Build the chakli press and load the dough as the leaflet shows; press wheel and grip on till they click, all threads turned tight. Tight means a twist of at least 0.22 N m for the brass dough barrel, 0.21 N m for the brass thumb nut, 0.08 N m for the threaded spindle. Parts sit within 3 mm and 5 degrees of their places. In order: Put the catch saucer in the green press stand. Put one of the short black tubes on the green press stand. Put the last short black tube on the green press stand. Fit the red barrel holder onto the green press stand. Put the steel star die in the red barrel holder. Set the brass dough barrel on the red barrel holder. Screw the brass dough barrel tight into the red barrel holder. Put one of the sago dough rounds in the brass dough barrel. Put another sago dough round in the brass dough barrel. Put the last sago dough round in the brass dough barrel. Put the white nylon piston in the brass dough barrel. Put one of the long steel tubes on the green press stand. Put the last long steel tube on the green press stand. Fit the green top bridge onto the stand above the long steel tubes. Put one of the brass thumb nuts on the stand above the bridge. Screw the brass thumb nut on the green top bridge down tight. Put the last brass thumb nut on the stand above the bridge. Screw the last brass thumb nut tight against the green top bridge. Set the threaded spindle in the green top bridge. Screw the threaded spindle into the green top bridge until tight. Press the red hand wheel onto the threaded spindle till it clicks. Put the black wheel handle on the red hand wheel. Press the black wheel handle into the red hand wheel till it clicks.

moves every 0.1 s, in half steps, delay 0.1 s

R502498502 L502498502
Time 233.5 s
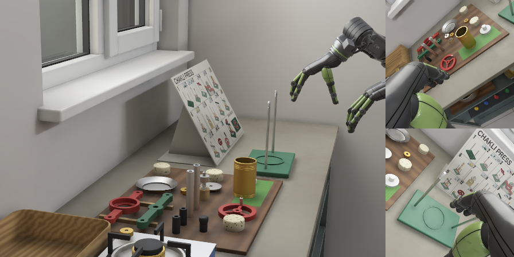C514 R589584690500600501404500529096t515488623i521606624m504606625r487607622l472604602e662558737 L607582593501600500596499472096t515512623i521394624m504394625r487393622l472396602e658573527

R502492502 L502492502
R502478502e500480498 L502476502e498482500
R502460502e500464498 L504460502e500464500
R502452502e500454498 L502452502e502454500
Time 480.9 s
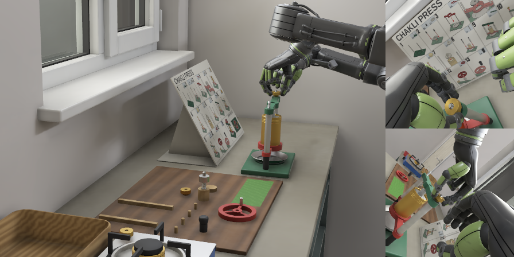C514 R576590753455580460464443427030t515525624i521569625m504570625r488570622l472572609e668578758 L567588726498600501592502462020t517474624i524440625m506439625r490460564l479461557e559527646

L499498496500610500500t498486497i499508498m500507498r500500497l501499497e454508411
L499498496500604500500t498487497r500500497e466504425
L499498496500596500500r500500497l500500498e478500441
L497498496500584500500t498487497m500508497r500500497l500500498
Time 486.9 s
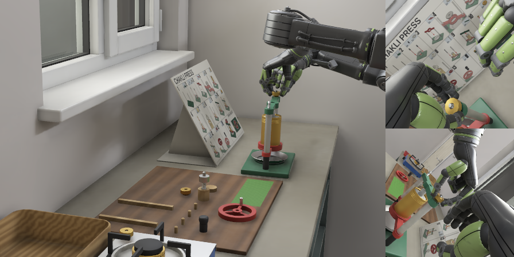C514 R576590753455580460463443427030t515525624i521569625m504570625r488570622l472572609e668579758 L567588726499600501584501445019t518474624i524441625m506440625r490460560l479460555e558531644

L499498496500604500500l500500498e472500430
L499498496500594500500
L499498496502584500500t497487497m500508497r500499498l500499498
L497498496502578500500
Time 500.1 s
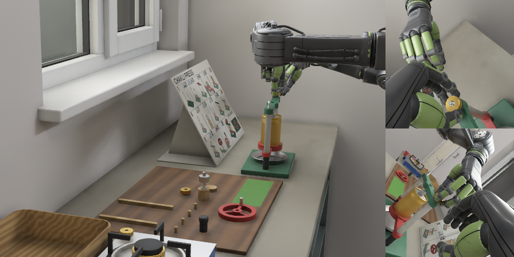C514 R576590753456580460463443426030t515525624i521569625m504570625r488570622l472572609e668577758 L567588726501600502461502408015t518470624i526439625m504441624r490459558l479460553e551541629

L504496499502530500500
L502496502502530500500
L504496501500530500500t499461481i494522490r500499499l500499499e509502525
L504496499500528502500
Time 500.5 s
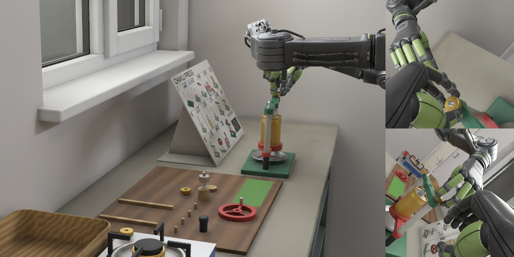C514 R576590752456580460463443426030t515525624i521569625m504570625r488570622l472572609e668577758 L567589726502600502445503417013t520470624i526440625m500444623r490458556l478459552e552544631

L504496499500528502500
L504496499500530500500t496461481m505515491
L504496499500528500500
L504496499502520500500
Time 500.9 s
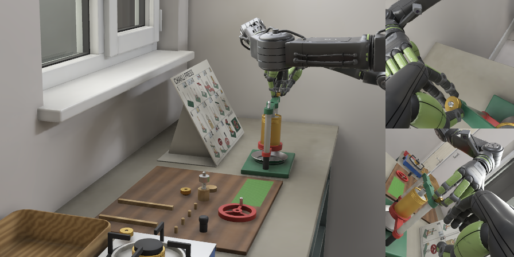C514 R576590753456580460463443426030t515525624i521569625m504570625r488570622l472572609e668578758 L567588725502600501427502432013t519470624i524439625m500444624r490457556l478458551e554544637

L504496499502514500500t495461481
L504496499500512500500
L504496499500512502500t494461481m505516490
L504496501500510502500
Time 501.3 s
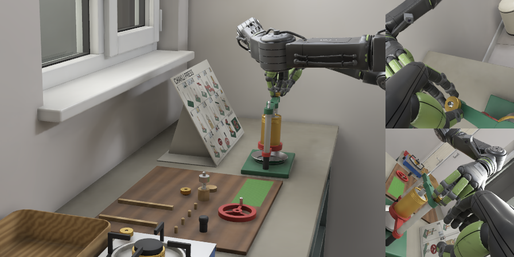C514 R576590752456580460463443426030t515525624i521569625m504570625r488570622l472572609e668578758 L567588725503600501421503439014t518470624i524439625m500444624r490457556l478458551e555545639

L504496501500512500500
L504496499502520500500t493461481m505517490
L504496499502524500500
L504496499500520500500
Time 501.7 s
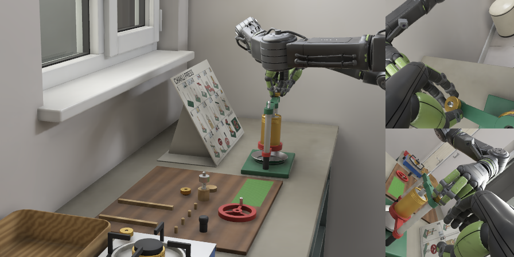C514 R576590752456580460463443426030t515525624i521569625m504570625r488570622l472572609e668578758 L567588725502600501416503447014t518470624i524439625m500443624r490457556l478458551e556545641

L504496499500514500500
L504496499500512500500t493461481
L504498499500512500500
L504496499500512502500
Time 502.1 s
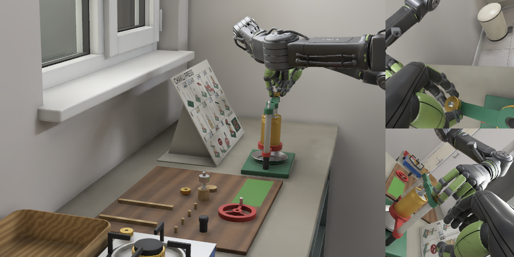C514 R576590753456580460463443426030t515525624i521569625m504570625r488570622l472572609e668578758 L567588725503600501410503456015t517470624i524439625m501442624r490457556l478458551e558545645

L504496499502510502500
L504498499502510500500
L504498499500512500500
L504496499500512500500
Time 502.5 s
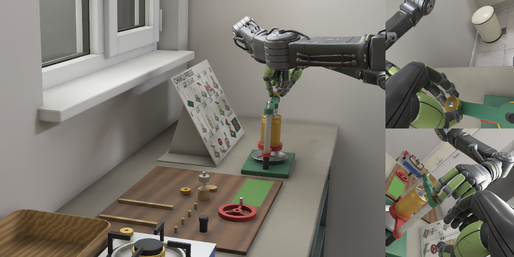C514 R576590753456580460463443426030t515525624i521569625m504570625r488570622l472572609e668578758 L567588725503600501407503462015t516470624i524439625m501442624r490457556l478458551e559545647

L504496499500512500500
L504498499500512500500
L504496499500510500500
hold
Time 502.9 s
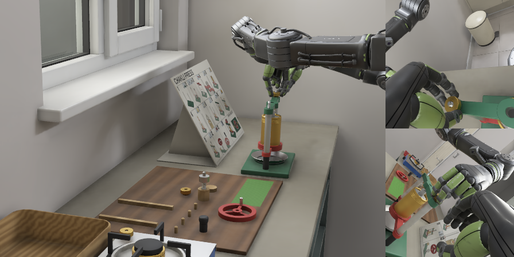C514 R576590753456580460463443426030t515525624i521569625m504570625r488570622l472572609e668578758 L567588725503600501405503469015t516470624i524439625m501442624r490457556l478458551e561544650

L504496499502504502500
hold
hold
L504498497t494471488i497517493m504514492
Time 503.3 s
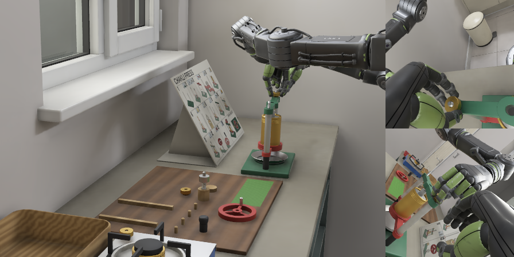C514 R576590752456580460463443426030t515525624i521569625m504570625r488570622l472572609e668578758 L567588725503600501404503471015t516470624i524439625m501442624r490457556l478458551e561544650

L502498498500504500500t497491498i499505499m501504499
Lt500501500i500499500m499499500
L501494496t499503500i499497500m498498500
L501478496500500500500t499504500i499495500m499495500
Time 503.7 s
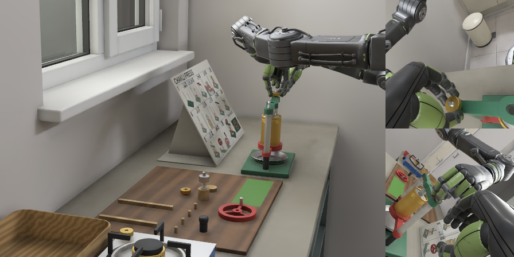C514 R576590753455580460464443426030t515525624i521569625m504570625r488570622l472572609e668578758 L567588726503600501404503472018t518473625i524438626m501441625r490457556l478458551e562544651

L501456496500496500500t498511499i500487499m500485500r500501502l500501501e498474502
L496436491500492500500i500489499m503484500r500502506l501502505e492464491
L490430480500486500500t499505500i500493500m504490501r500501505l501503505e485468475
L473462458500466500500m504498500r500501503l501502505e460488433
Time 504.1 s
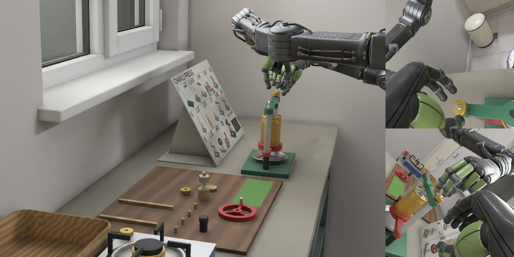C514 R576590753455580460463443427030t515525624i521569625m504570625r488570622l472572609e668578758 L567580725503600501405503469039t516481624i524427625m502428625r490458558l478459552e561539650

L457506439500448500500t499498500r500502503l500500503
L449528429500438498500i500501500r500502503l500500503
L451528428500436498500t500499500m501500500r500501503
L453528430500438498500e475514385
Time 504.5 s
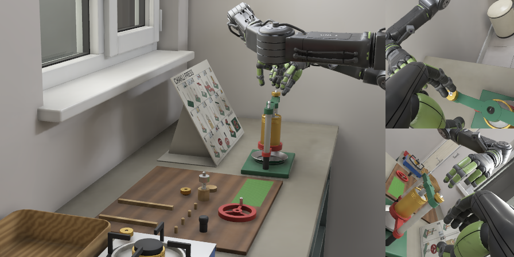C514 R576590752456580460463443426030t515525624i521569625m504570625r488570622l472572609e668578758 L557579712502600501425502434041t515481624i524425626m506426625r490461563l478461558e549541623

L454528432500438500500r500499502l501500501e484502391
L452528432500438500500
L451528430500436500500
L451528430500436498500
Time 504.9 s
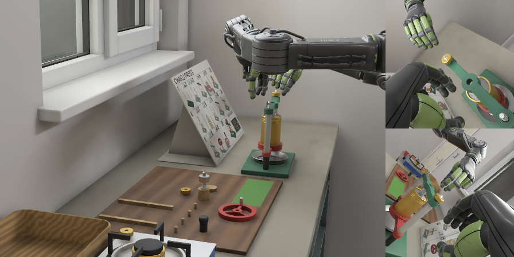C514 R576590752456580460463443426030t515525624i521569625m504570625r488570622l472572609e668578758 L548585700502600502457502410040t515481624i524426625m506426625r490460565l479461559e547542604

L454528432500438498500
L454528432498438500500
L454530432498436500500
L452528434500436500500e517496443
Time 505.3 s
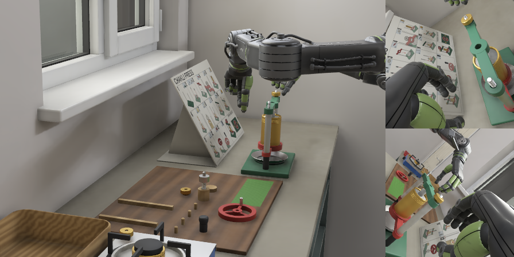C514 R576590752456580460463443426030t515525624i521569625m504570625r488570622l472572609e668578758 L537592685502600502503502400040t515481624i524426625m506426625r490460566l479461560e549542585

L452528434500438500500e517494452
L452526432500438500500e516500460
L454528432498436498500
L454528432498436498500
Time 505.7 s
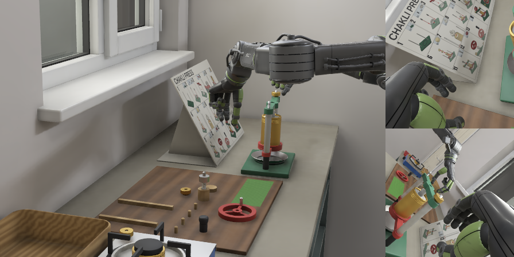C514 R576590752456580460463443426030t515525624i521569625m504570625r488570622l472572609e668578758 L525599668501600502553501415040t515481624i524426625m506426625r490460566l479461560e554542571

L452528434500436500500
L452528434500436500500
L454528432498436500500
L454528432498436500500
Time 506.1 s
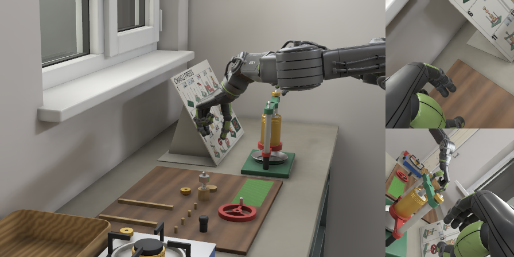C514 R576590752456580460463443426030t515525624i521569625m504570625r488570622l472572609e667578758 L516605656501600502583500444040t515481624i524426625m506426625r490460566l479461560e556544568

L452528434498436500500
L454532436500438500500
L457538437500440500500e493508516
L463552448498452500500
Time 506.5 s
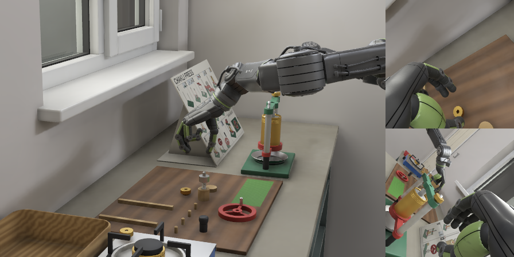C514 R576590752456580460463443426030t515525624i521569625m504570625r488570622l472572609e667578758 L505612641501600501599500489040t515481624i524426625m506426625r490460566l479461560e557546567

L474562462498464500500
L488562480500480500500
L496544493500492502500
L502522500
